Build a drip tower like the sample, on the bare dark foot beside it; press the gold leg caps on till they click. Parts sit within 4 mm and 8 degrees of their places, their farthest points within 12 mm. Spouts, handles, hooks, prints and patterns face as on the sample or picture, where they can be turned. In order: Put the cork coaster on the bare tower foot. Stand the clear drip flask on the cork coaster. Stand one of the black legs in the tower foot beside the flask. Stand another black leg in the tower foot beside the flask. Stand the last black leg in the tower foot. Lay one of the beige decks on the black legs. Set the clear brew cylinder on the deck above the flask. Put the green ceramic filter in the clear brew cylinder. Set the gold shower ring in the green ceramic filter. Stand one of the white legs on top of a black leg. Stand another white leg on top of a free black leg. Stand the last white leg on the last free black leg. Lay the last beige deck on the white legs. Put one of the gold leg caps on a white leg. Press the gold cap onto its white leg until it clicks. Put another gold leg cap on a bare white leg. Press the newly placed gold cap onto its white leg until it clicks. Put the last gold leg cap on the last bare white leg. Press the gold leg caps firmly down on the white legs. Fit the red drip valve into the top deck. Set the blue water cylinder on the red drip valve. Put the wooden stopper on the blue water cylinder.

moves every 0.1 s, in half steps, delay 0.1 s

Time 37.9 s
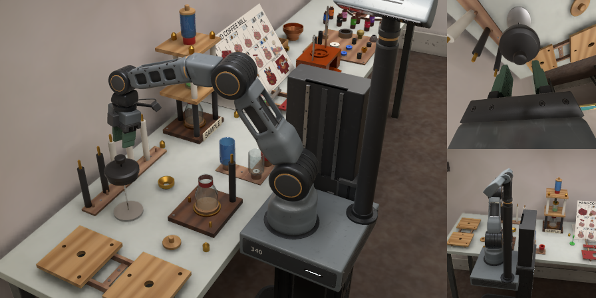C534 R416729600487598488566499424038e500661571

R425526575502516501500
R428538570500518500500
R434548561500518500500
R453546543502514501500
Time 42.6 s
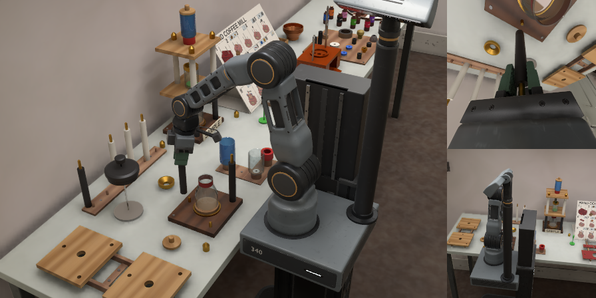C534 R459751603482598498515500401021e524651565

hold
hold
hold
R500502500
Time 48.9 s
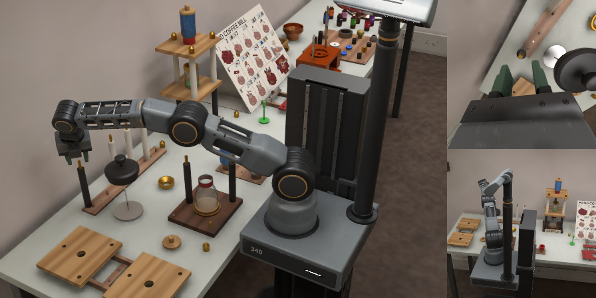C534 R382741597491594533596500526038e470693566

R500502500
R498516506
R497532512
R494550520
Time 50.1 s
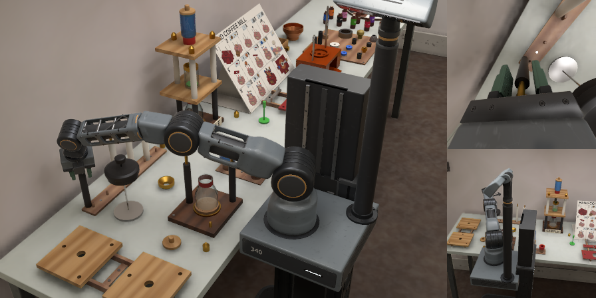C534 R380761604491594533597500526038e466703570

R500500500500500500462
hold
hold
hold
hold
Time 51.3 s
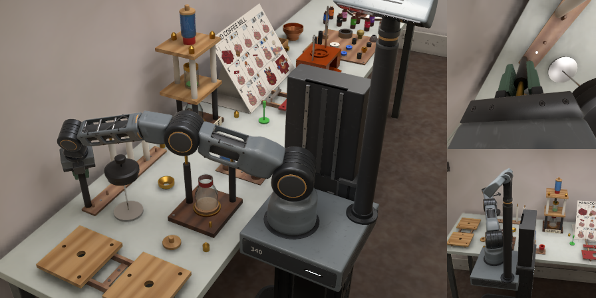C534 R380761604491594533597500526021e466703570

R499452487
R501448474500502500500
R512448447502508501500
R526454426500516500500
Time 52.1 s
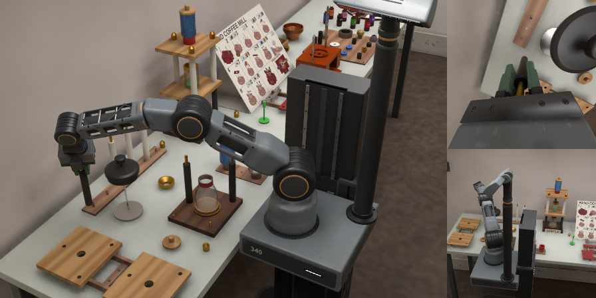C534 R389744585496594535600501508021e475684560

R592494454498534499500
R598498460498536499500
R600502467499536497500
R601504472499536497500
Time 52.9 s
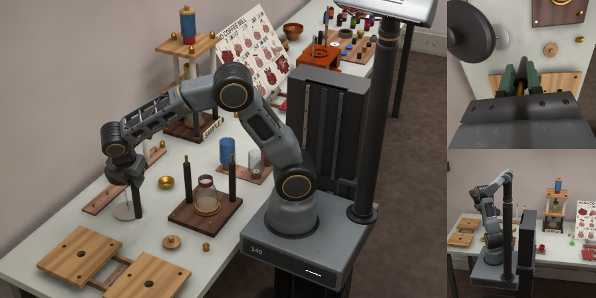C534 R432743569513594531590501457021e501659554

R603512498498536499500
R603512505498534499500
R604514508498536499500
R603516512500536500500
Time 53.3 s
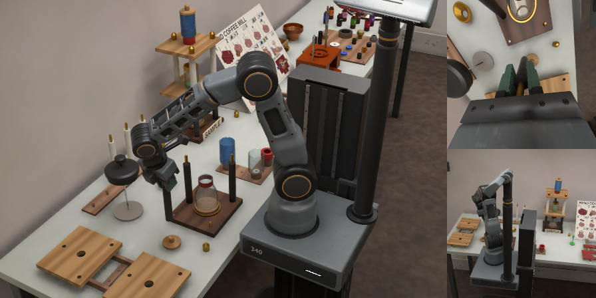C534 R455745568522594526576501435021e516652554

R600518517500534500500
R592520522498532499500
R567520519499526497500
R540518513501516498500
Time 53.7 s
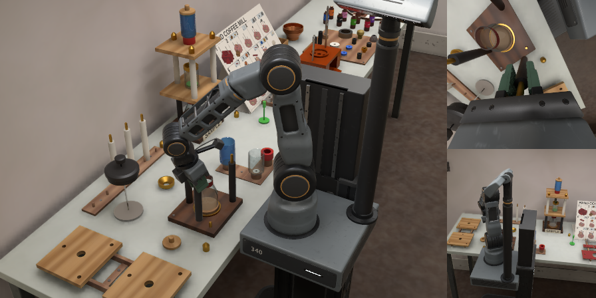C534 R477749571527594519557500418021e529649555

R517510507500508500500
hold
R500500500
hold
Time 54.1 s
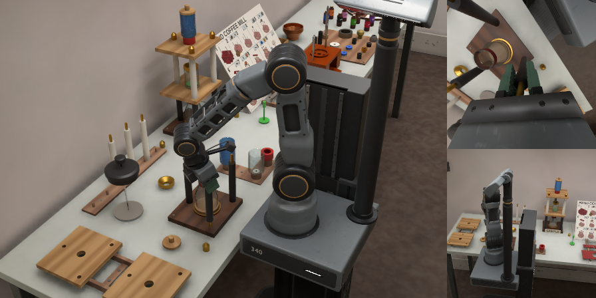C534 R482752573529594517550500413021e532649556

hold
R500502500
R500504500
R500510500
R500518500
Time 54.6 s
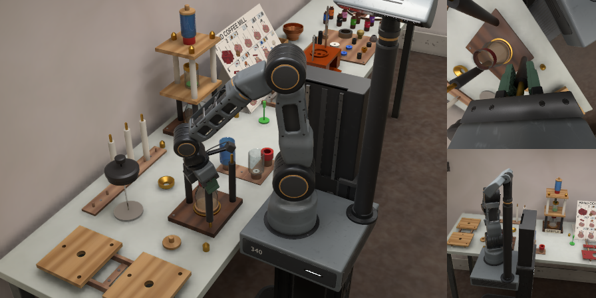C534 R482752573529594517550500413021e531649556

R500524500
R500524500
R500526500500500500500
R503536499
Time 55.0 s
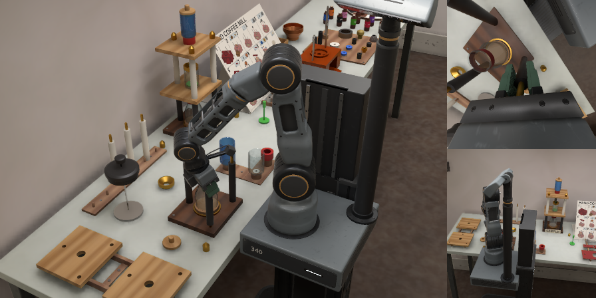C534 R482755573529594517550500413021e528649556

R504538501
R506534502
R506530502
R506530502
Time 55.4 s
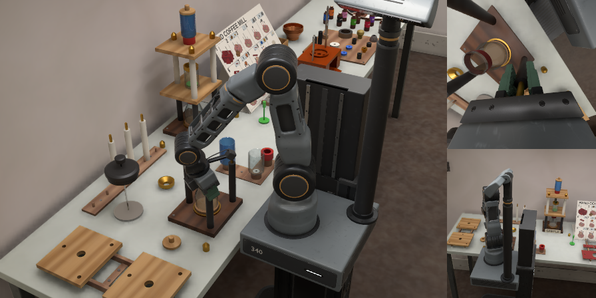C534 R482759573529594517550500413021e526650556

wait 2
R504516501
R502504501501500498510
R500500500
R502500501500500500500
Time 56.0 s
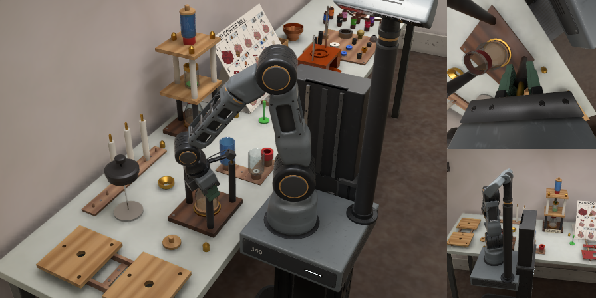C534 R482759573529594517550500413021e526650556

hold
hold
hold
R498498499
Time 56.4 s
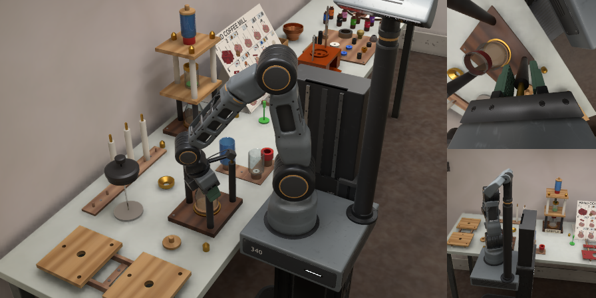C534 R483759573529594517550500413031e526650556

R493484495
R488466492
R485446490
R479430488
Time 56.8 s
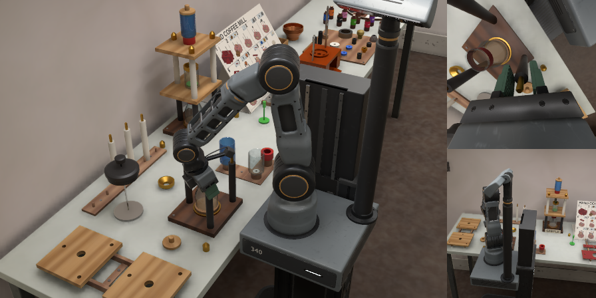C534 R482756572529594517550500413031e528650556

R476430486501498503500
R477440484505496506500
R476454474510492514500
R474472463514488522500
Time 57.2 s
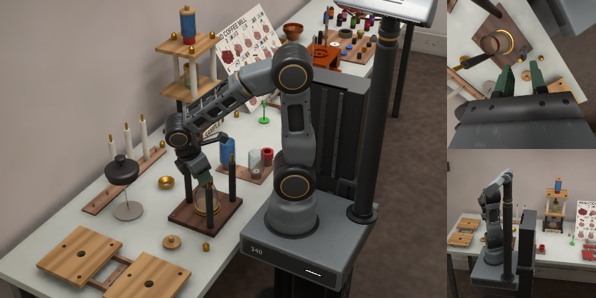C534 R476740569526595519551503414031e536649555

R477492453516486526500
R481508446515484527540
R485518444515484527540
R488522446515486527540
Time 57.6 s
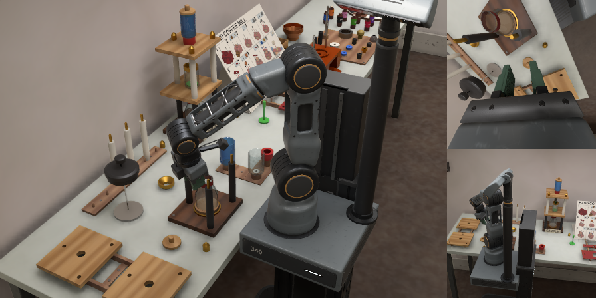C534 R471737559506594533558523422031e541649555

R490526447516486526540
R490526447518484527540
R491526446517484528540
R491528446515486527537
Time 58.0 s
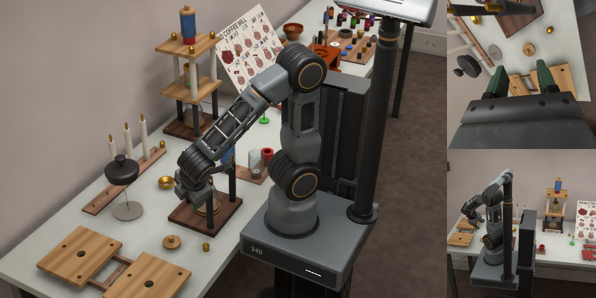C534 R469742547482588545559546434057e539649554

R490528447515486527500
R489526449515484527500
R492528448516484526500
R490528447516486526500
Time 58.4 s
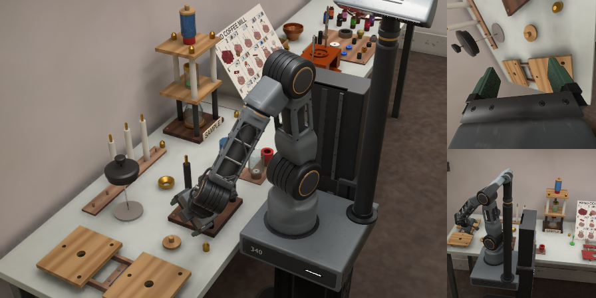C534 R466748535459575552555566448093e531650547

R487526448515486527500
R487526448515484527500
R487526448515484527500
R487528448516486526500
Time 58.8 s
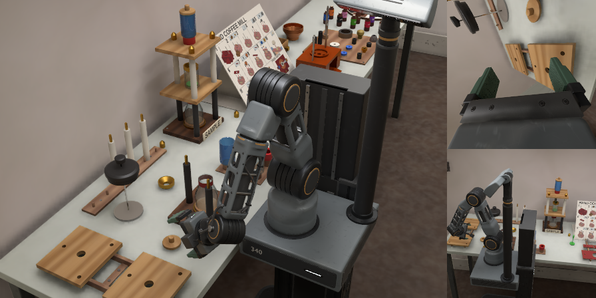C534 R464754523440558555545582463094e522654532

R486528447516486526500
R484526448517484528500
R484526448517484528500
R485526451515486525500
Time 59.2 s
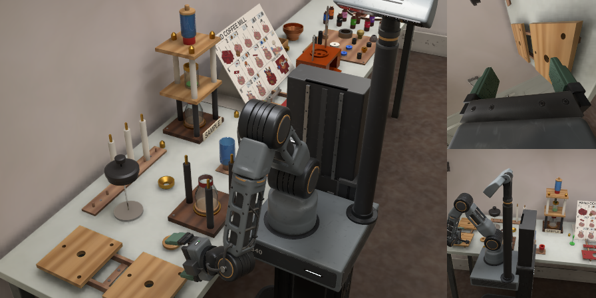C534 R461760511423536553529593479094e516665514

R487522462510490517500
R490516476508494510500
R495508489504496505500
hold
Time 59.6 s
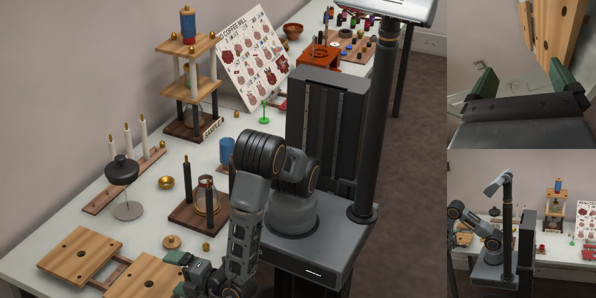C534 R458765503415520550517598490094e513675502

R500500500
hold
hold
hold
R501514498
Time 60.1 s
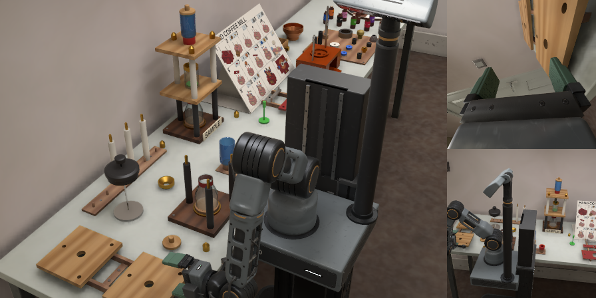C534 R457766502415519549517598491094e513676502

R501532498
R501544498
R501548498
R497542501
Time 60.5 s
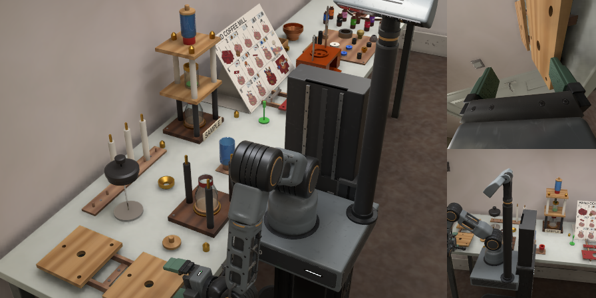C534 R458772502415519549517598491094e511680498

R492534504
R482520509
R475508515
R472502517
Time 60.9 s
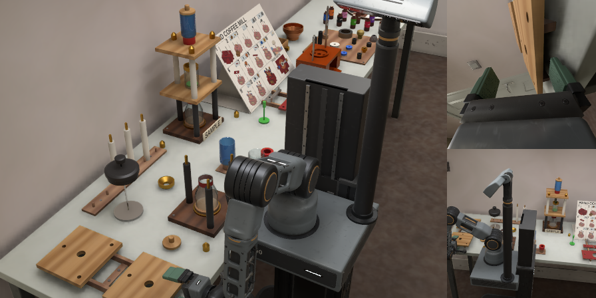C534 R456779503415519549517598491094e508687495

R473500515
R475498515
R479498513
R488500507
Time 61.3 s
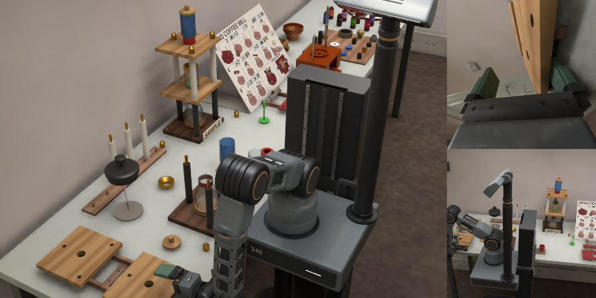C534 R450779507415519549517598491094e503687498

hold
R500500500
R500500500500500500460
R500500500500500500460
R500500500500500500460
hold
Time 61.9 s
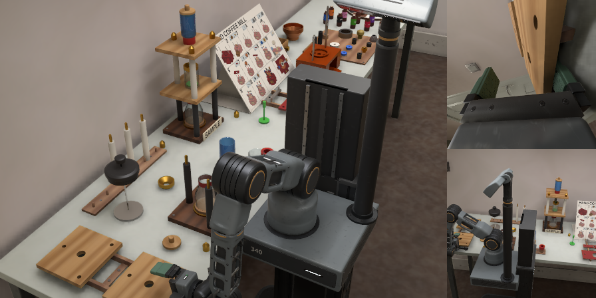C534 R448779507415519549517598491094e502687499

R500500500500500500460
R500498500500500500460
R500498500500500500460
R500500500500500500460
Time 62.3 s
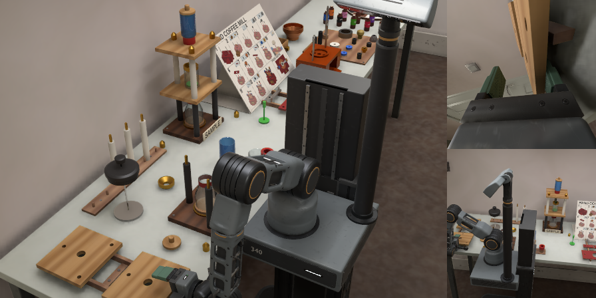C534 R448779507415519549517598491064e502687499

R500500500500500500460
R500500500500500500460
R500500500500500500462
hold
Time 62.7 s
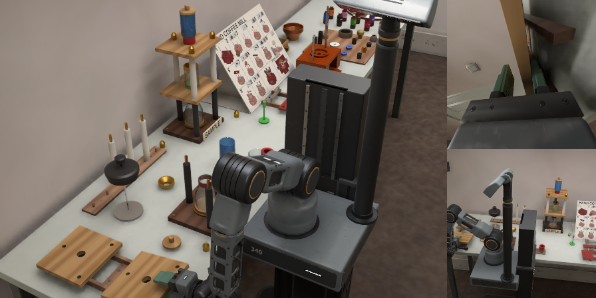C534 R448779507415519549517598491029e502687499

hold
hold
hold
hold
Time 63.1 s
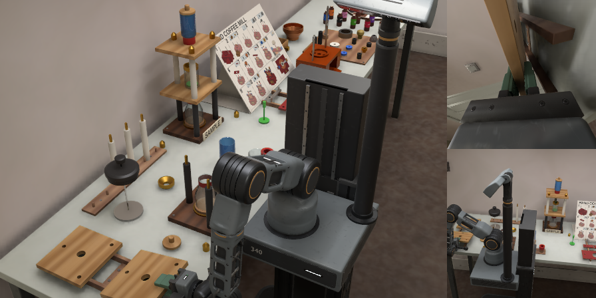C534 R448780507415520549517598490014e502687499

R500484500
R501464498
R501444491502498504500
R498426482503498507500
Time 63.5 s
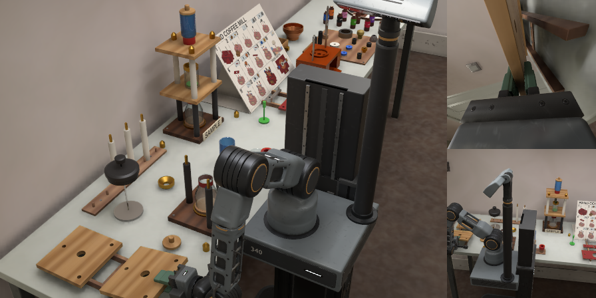C534 R448774507415520549517598491014e503684500

R493414471503498509500
R491408467505498511500
R483406479507498512500
R476404496507500512500
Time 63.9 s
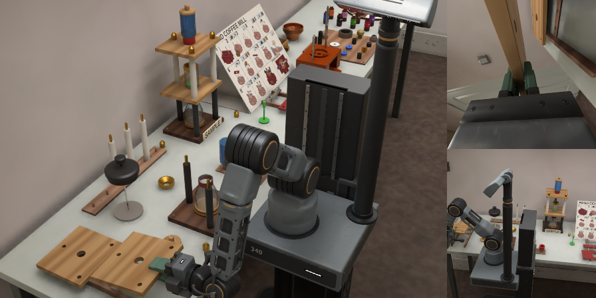C534 R447755501413513548511599494014e509673507

R469410517506502509500
R469420532506502509500
R475440529504502508500
R485462519503502507500
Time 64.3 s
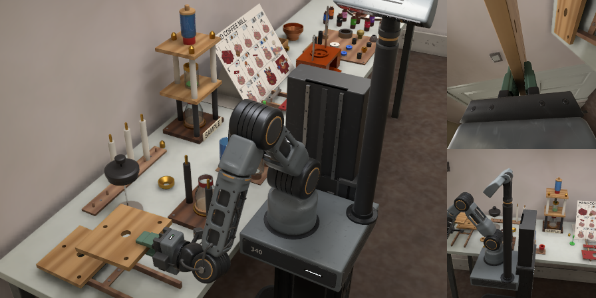C534 R440737505413505549505600498014e512664517

R492482509
hold
hold
hold
B498500500
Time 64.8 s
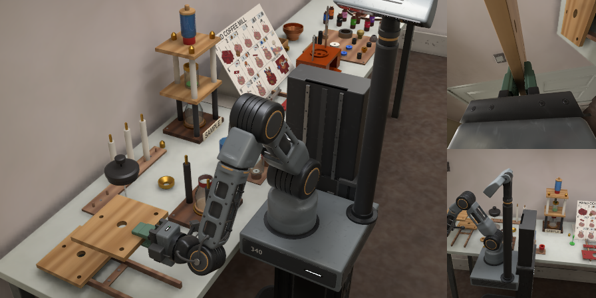C534 R438733507413503549503600499014e512662520

B491500500
R502498501 B481500500
B470500500
B462500500
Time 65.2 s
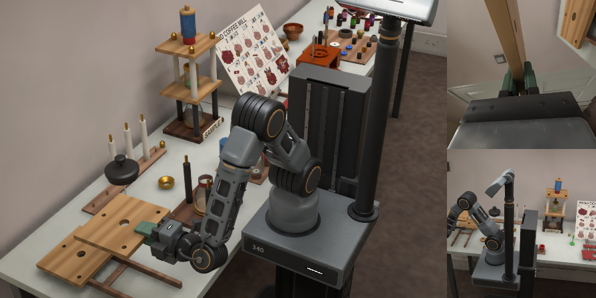C534 R440734510413503550503600499014e515662524

B454500499
B448500499
B442500499
B437500499
